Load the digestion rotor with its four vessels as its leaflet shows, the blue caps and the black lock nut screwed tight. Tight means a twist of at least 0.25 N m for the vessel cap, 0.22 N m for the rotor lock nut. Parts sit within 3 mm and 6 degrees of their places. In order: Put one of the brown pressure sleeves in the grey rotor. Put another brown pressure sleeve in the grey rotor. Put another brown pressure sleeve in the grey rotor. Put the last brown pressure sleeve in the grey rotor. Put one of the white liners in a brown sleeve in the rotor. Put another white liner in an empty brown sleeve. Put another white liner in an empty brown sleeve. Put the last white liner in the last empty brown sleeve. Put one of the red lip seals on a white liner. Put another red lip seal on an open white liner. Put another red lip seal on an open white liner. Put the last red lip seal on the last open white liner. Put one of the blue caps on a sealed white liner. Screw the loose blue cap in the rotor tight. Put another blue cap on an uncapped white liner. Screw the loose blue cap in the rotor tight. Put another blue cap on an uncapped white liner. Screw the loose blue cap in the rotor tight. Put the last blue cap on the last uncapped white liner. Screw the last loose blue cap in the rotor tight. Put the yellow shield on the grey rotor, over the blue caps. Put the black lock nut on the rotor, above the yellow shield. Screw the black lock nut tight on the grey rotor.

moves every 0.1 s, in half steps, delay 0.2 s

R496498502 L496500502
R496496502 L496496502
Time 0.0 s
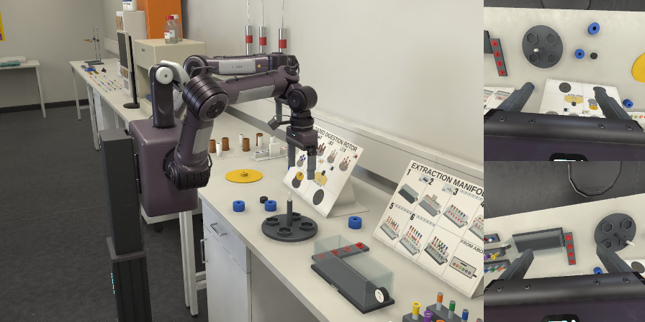C519 R541620583500600500465500594110e474555545 L539608680500600500465500594110e459555682

R496488502e505488502 L496488502e504492498
R496476502e505476502 L496476500e505478502
R496464502e505466502 L494466501e505468502
R496456500e504460504 L495458503e505464497
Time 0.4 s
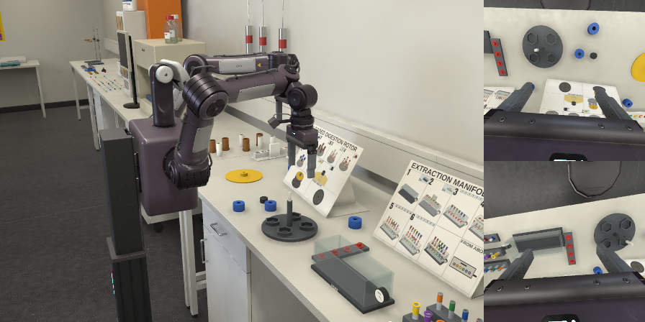C519 R541617583500600500465500594110e474552545 L539606680500600500465500594110e459552682

R496448500e502454508 L496450502e501460493
R496448502e503452510 L496448502e496456497
R496450502e504454507 L496452502e498456501
R496454502e506456504 L496454502e504460500
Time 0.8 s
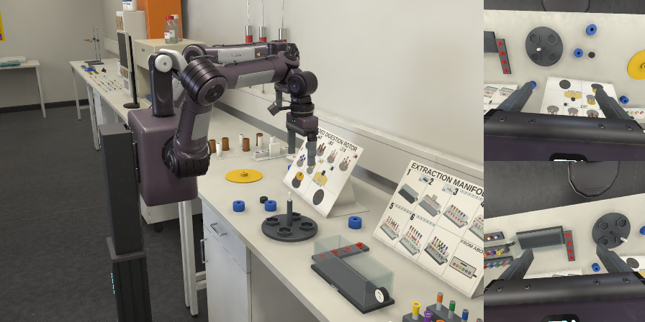C519 R540607583500600500465500594110e474542546 L539595680500600500465500594110e458542682

R498454501e506456504 L496454502e504460498
R498456501e504456504 L496454502e504460498
R496456502e504456503 L496456502e505462497
R495456503e505458502 L496456500e507462496
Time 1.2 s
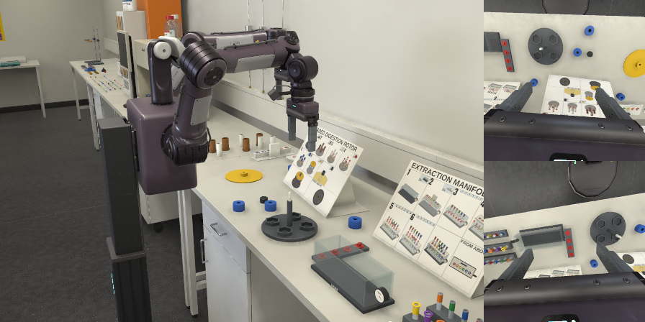C519 R541597582500600500465500594110e474532546 L539585680500600500465500594110e457532682

R496452502e504456504 L496454500e504460498
R496454502e504456504 L496454502e505460497
R496454502e504456504 L495454503e506460499
R496454502e505456502 L496456502e507462496
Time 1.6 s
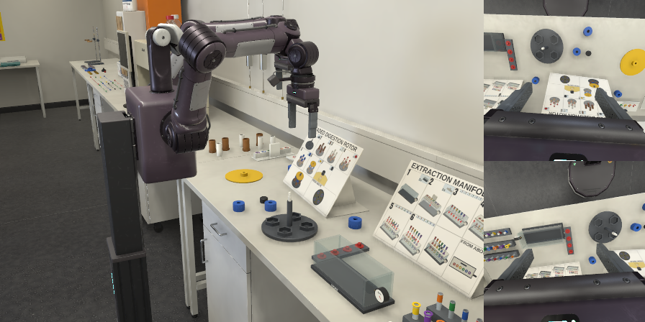C519 R541587583500600500465500594110e474522546 L539575680500600500465500594110e457522682

R496454500e506456504 L496456502e505460497
R496456500e505458502 L496458502e507462496
R496456502e505458502 L495456503e507462496
R496460502e507458501 L495460503e513468495
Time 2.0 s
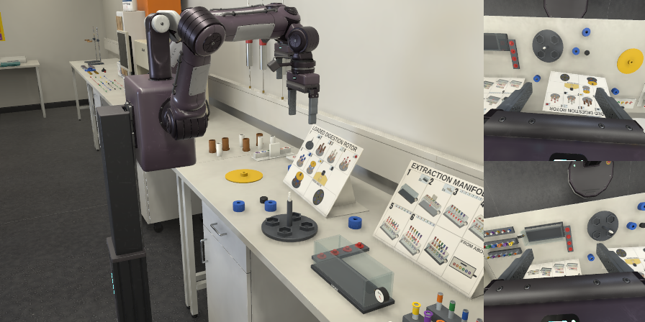C519 R541576582500600500465500594110e474513545 L539565680500600500465500594110e457513682

R496470502e507464496 L496470502e514470502
R496480502e508476498 L496482500e510480502
hold
hold
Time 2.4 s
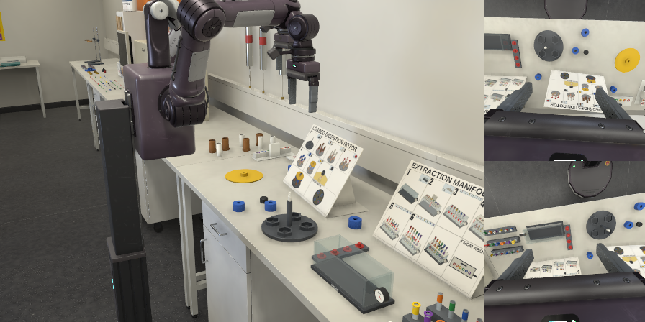C519 R541571583500600500465500594110e474505544 L539559680500600500465500594110e459505683

L496498502
hold
hold
hold
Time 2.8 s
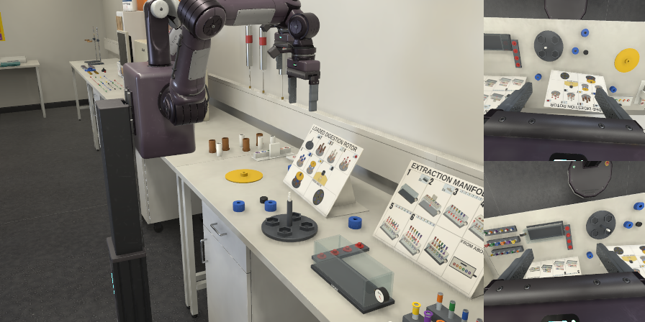C519 R541570583500600500465500594110e474505545 L539559680500600500465500594110e459505682

Le497498504
hold
Le488492508
hold
hold
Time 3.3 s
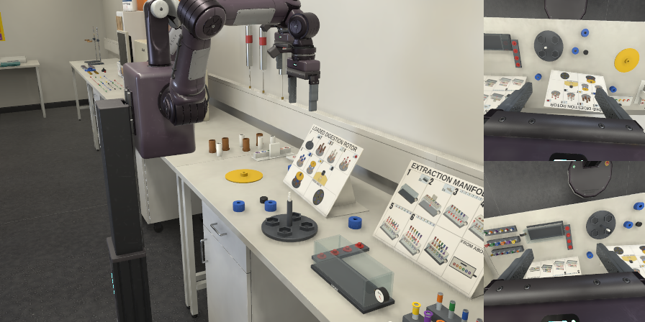C519 R541570583500600500465500594110e474505545 L539559680500600500465500594110e457504684

Le499500503
hold
hold
hold
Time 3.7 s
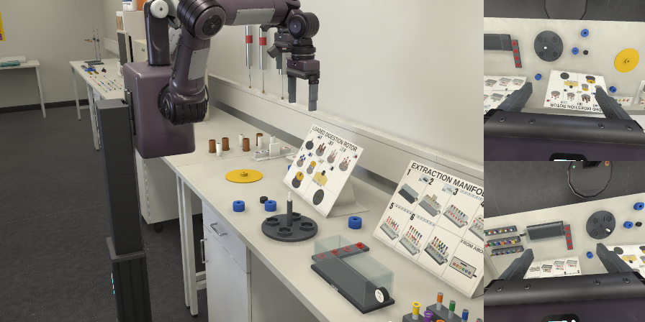C519 R541570583500600500465500594110e474505545 L539559680500600500465500594110e455503684

B500502499
B499510497
B497523492
B495536488
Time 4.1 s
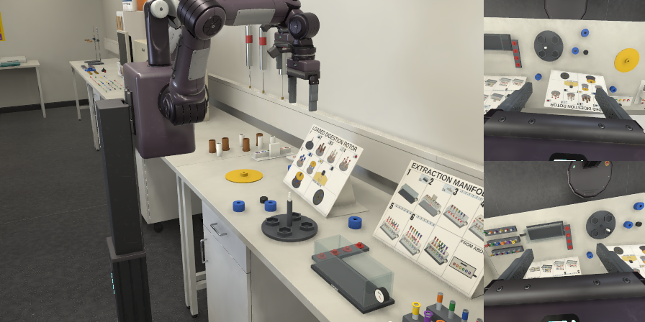C519 R540571583500600501465499594110e473505546 L539559680500600500465500594110e454503686

B493546485
B492553483
B492557481
B493557480
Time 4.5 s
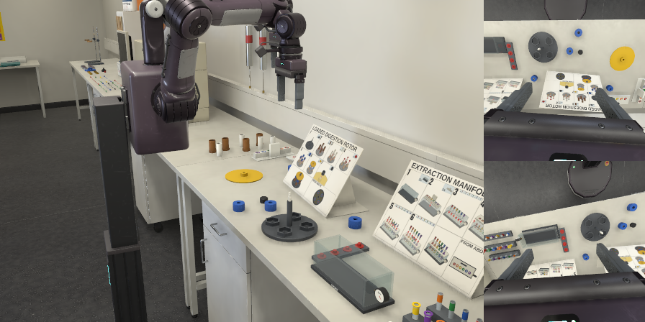C519 R528570596500600500469500595110e460505561 L531559693500600500469500595110e447502702

B494554481
B494547484
B495538487
B497527491
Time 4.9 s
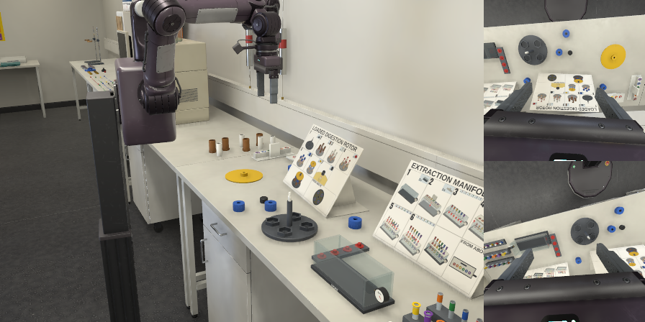C519 R514570613500600500475500597110e446505580 L523559710500600500475500597110e441503720

B498514495
B498507498
B496512496
B493525491
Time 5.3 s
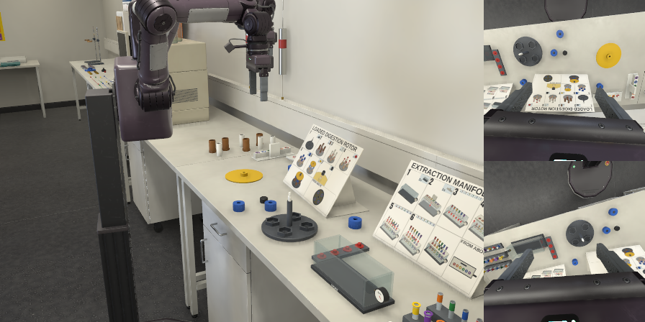C519 R511570617500600500476500597110e441505586 L521559714500600500476500597110e439503727

B490539486
B488549484
B486555482
B485558481
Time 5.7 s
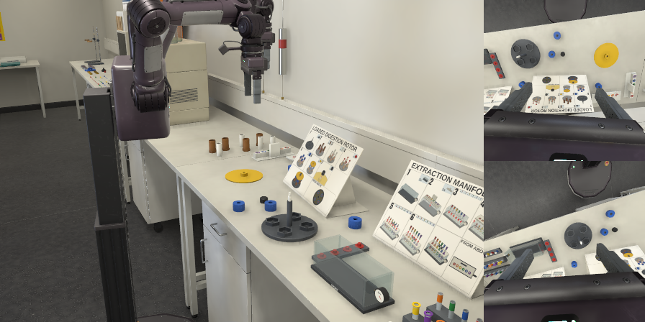C519 R502571624500600501480499598110e430505599 L516559720500600501480499598110e433502741

B486557481
B487552482
L507502483 B489544484
B491533488
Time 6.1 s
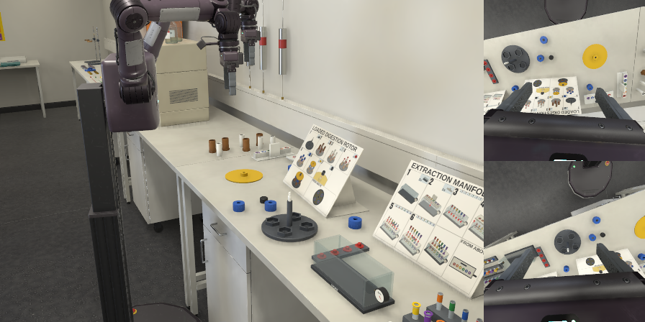C519 R485570646500600500486500599110e414505620 L505559741500600500486500599110e426503760

B495521492
B497509497
B497508497
B493518494
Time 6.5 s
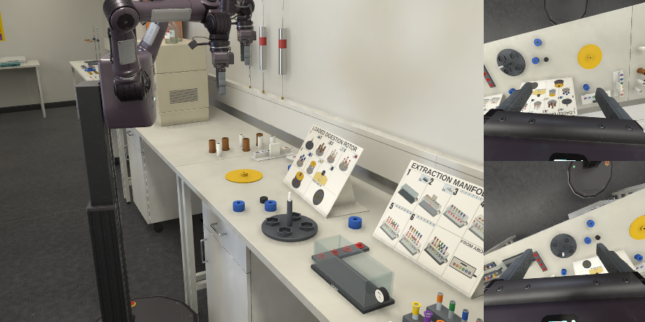C519 R480570651500600500488500599110e408505629 L502559746500600500489500599110e423503769

B488532489
B483543485
B480551482
B478556481
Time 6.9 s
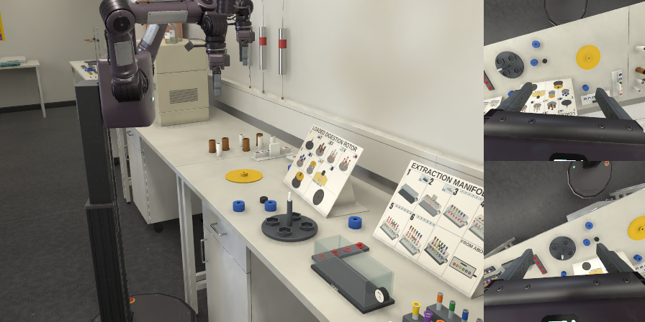C519 R474571655499600501492499600110e398505639 L498559750499600501492499600110e417502780

B478557481
B480553481
B482547483
B486538486
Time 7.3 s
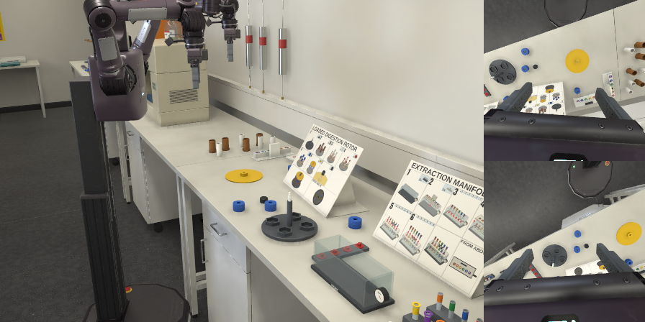C519 R455569678500600500497500600110e382505662 L485558771500600499497501600110e409503800

B490526491
B495513495
B497507498
B494512496
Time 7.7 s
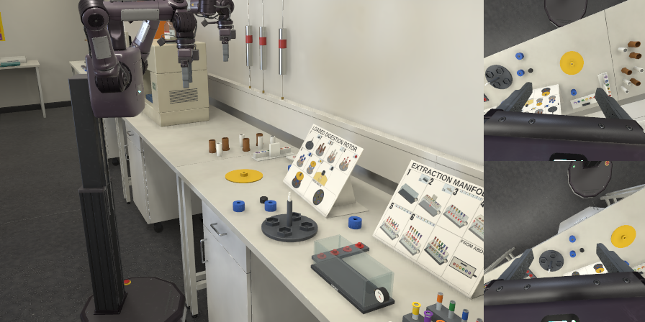C519 R449570686500600500500500600110e374505673 L482559778500600500500500600110e405503810

B487524491
B481537486
B476546483
B474552482
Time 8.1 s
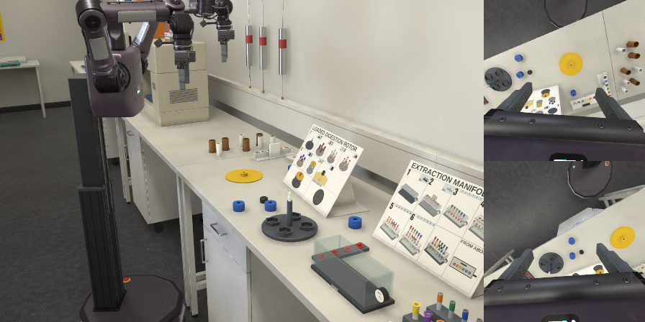C519 R443572689499600501503499600110e366505682 L478560780499600501503499600110e401502820

B473554481
B474553481
B476547483
B480539485
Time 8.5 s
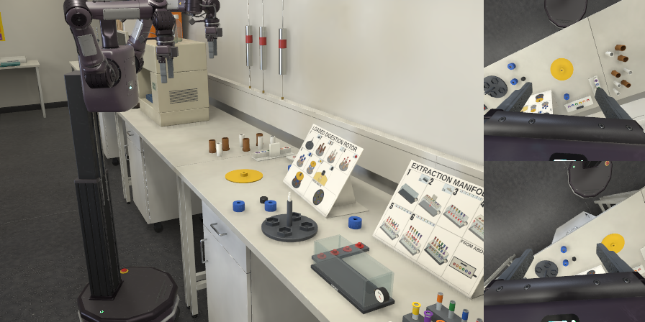C519 R424569713500600499508501600110e350505705 L465558802500600499509501600110e393503840

B485529489
B491518493
B496508497
B498509497
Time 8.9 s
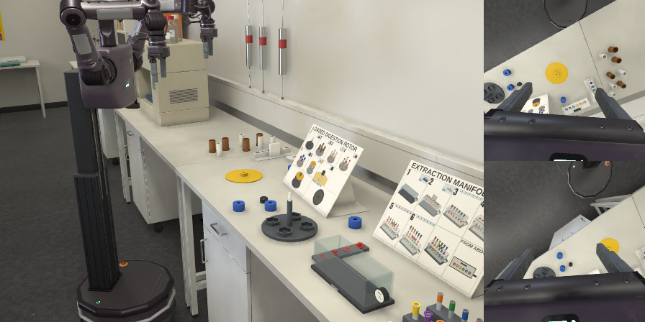C519 R416570723500600500512500599110e341505719 L460559810500600500512500599110e389503851

B495520493
B492534488
B489545485
B487552483
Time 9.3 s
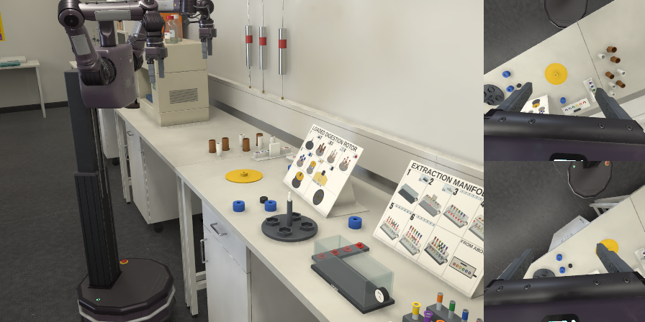C519 R415572725500600502514499599110e338505727 L460560811499600501515499599110e388503859

B485557481
B486557481
B487554482
B489547483
